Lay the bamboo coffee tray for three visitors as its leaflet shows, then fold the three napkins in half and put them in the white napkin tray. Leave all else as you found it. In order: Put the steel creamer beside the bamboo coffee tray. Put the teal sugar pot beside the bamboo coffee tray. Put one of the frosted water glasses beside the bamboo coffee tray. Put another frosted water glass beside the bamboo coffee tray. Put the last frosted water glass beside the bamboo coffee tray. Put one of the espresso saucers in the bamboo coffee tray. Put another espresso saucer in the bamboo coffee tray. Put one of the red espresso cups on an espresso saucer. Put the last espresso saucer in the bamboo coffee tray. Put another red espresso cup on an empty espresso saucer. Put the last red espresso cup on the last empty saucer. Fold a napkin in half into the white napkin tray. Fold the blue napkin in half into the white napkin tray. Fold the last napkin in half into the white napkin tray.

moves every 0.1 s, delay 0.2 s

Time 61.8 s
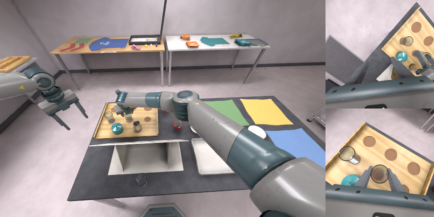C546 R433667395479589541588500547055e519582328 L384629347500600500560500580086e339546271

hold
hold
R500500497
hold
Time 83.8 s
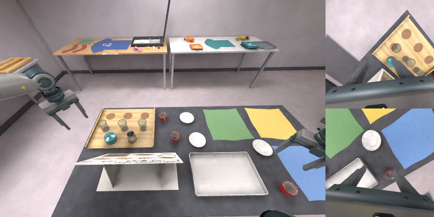C546 R646646304500600500575500433100e659551217 L382630349500600500560500580086e336546270

B539478510
B529484508
B517491505
hold
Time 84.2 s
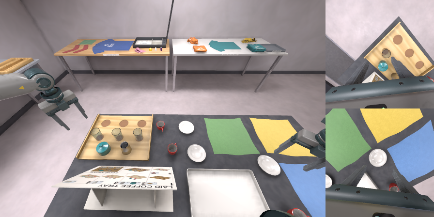C546 R646646303500600500575500433100e660551218 L382630348500600500560500580086e337546270

hold
hold
hold
hold
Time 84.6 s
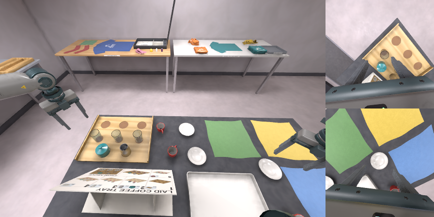C546 R647645305500600500575500433100e663551223 L384630350500600500560500580086e340546275

hold
hold
hold
hold
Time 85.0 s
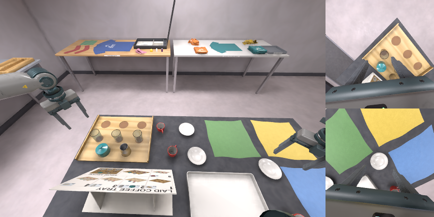C546 R647646305500600500574500433100e662551223 L384630350500600500560500580086e340546275

R499501499 L499502498
R499508499e501511511 L500509499e506507512
R499518499e501519511 L500518500e506516512
R499526499e501526511 L499527499e506524512
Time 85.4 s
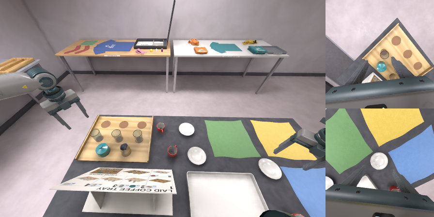C546 R647646305500600500574500433100e663551223 L384630350500600500560500580086e340546275

R498530499e501529511 L499531499e506527512
R498528499e501529511 L498530498e506527512
R498522498e501528509 L499524498e506524511
R499513499e501520508 Le506516511
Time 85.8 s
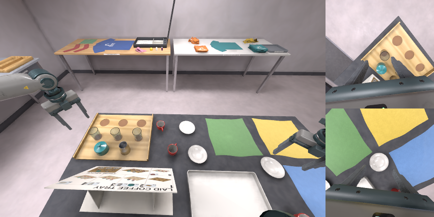C546 R647647305500600500574500433100e663550224 L384631350500600500560500580086e340545276

L499506499
hold
hold
hold
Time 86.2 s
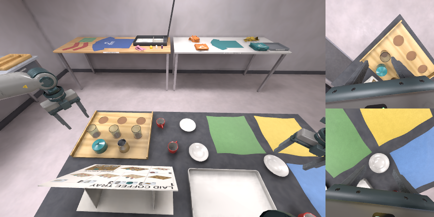C546 R647645305500600500575500433100e663551223 L384630350500600500560500580086e340546276

L506501500500501500540
L514501502500502500540
L526501504500503500531
L536502506500504500500
L547502509500506500500
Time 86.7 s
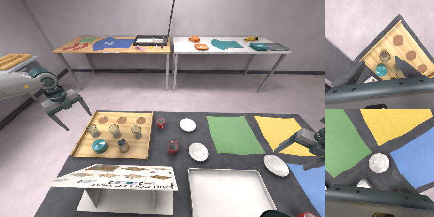C546 R647646305500600500574500433100e663551224 L386630351500600500561500579125e341546277

L557502511500507500500
L565502512500508500500e538495555
L570502512500509500500e543495557
L573502513500509499500e548495558
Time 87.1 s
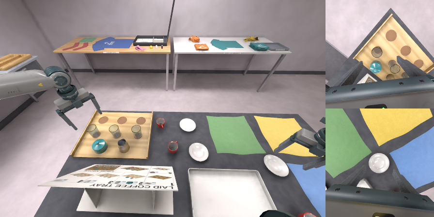C546 R647646305500600500574500433100e663551224 L399630354500600500565500576128e346545286

L574503513500509499500e553498558
L575503514500509499500e556499556
L574502514501510499500
L574502514501510500500
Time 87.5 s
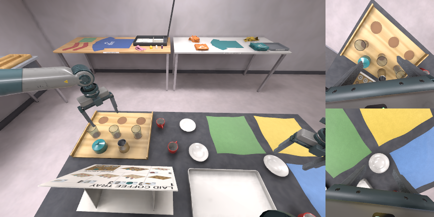C546 R647646305500600500575500433100e662551224 L421631358500600500572500569128e357544301

L574502513501510500500
L575503512500509500500
L575503512500509499500e572505543
L575504511500509499500e574504539
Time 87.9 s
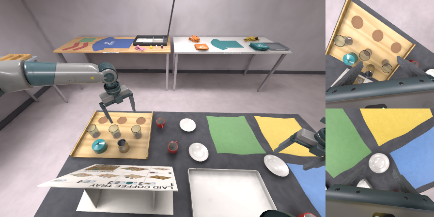C546 R647646305500600500575500433100e662551223 L444631363500600500579500562128e373543315

L575504510500510499500e576505535
L575505509501509499500e577508531
L575505508501508499500e578511527
L575506507501507500500e580515523
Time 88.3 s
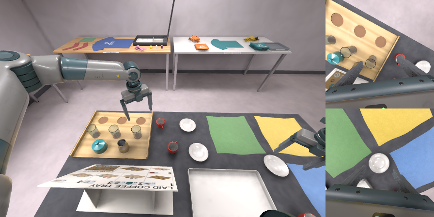C546 R647646305500600500575500433100e662551223 L467632366500600499585501553128e393544326

L575506506501507500500e582515519
L575507504501507500500e584517515
L575508504501508499500e583517510
L575508502501507499500
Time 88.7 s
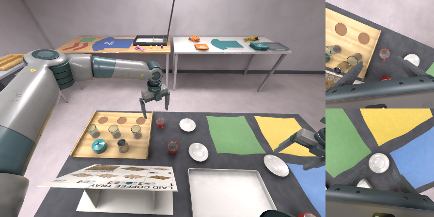C546 R647646305500600500575500433100e662551223 L491634369499600499589501546128e414546333

L575509502500508499500
L575510501500507499500
L572513501501508499500
L562523501501506499500
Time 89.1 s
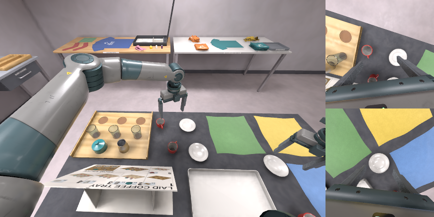C546 R647646305500600500575500433100e662551223 L514637371499600499592501539128e436550336

L548533500501505500500
L529539500
L514540499
L503533499
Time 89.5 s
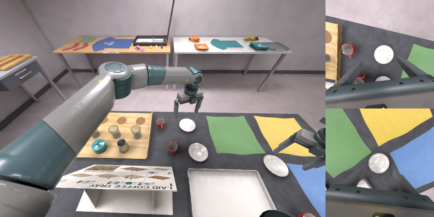C546 R646646305500600500574500433100e661551223 L535643372500600499595501532128e458557333

L499526498
L498515498501500499500
hold
hold
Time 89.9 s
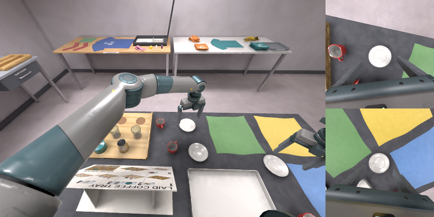C546 R646646305500600500575500433100e662551223 L539654372499600499595501531128e464564331

hold
hold
L499506498
L499512498
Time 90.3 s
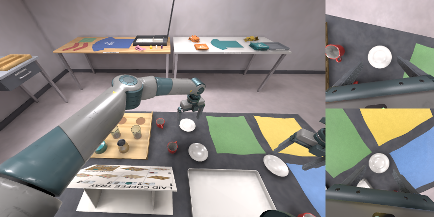C546 R646646305500600500575500433100e662551223 L539656372500600500595500531128e464566331

L499520498
L498524498
L498526498
L498526497
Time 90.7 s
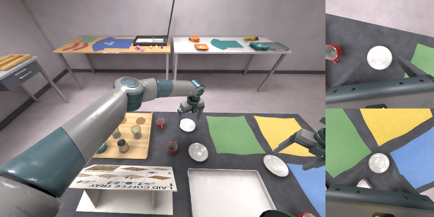C546 R646646305500600500574500433100e662551223 L539660372500600499595500531128e465568331

L498523498
L498519497
hold
hold
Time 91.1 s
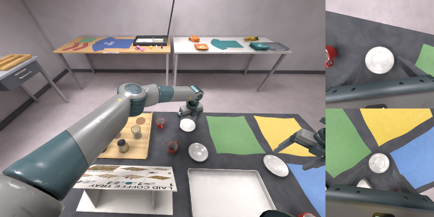C546 R646646305500600500575500433100e662551223 L539668372500600499595500531128e467573329

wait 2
L498500498
hold
L498500498501500500494
hold
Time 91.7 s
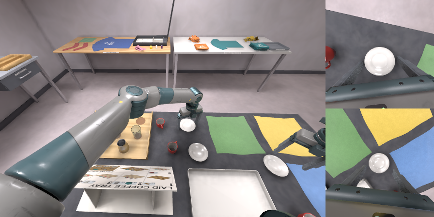C546 R646646305500600500575500433100e662551223 L539670372500600500595500531128e467575329

L498499498500500500494
L498499498500500500500
L498499498500500500494
hold
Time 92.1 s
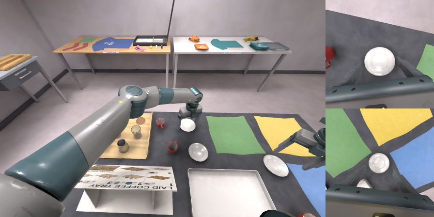C546 R646646305500600500575500433100e662551223 L539670372500600500595500531118e467575329

L498500498500500500494
hold
L498499498500500500494
hold
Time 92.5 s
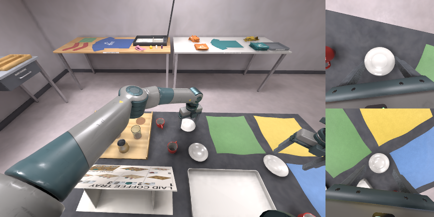C546 R646646305500600500575500433100e662551223 L539670372500600500595500531107e468575329

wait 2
L498493498
L498485498
L499474498
L498465497
L495455498
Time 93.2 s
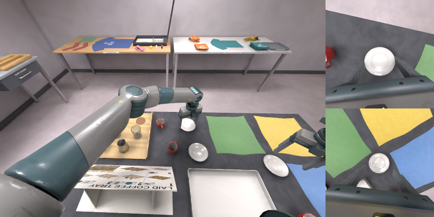C546 R646646305500600500575500433100e662551223 L539669372500600500595500531107e467574329

L490449499
L476452501500498500500
L463461503500496500500
L450475505500495500500
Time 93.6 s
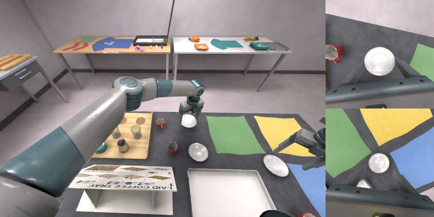C546 R646646305500600500575500433100e662551223 L538657372500600500595500531107e463566331

L443486506500494500500
L439494506500494500500
L438498506500494500500e460497504
L438500506499494500500
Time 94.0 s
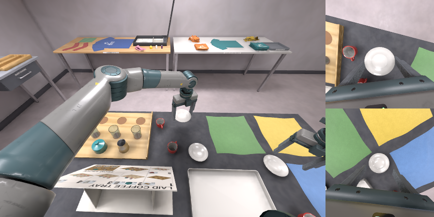C546 R646646305500600500575500433100e662551223 L526647374500600500594500535107e449558335

L438499506500494500500
L438499506500494500500
L438499506500494500500
L437500507500494500500
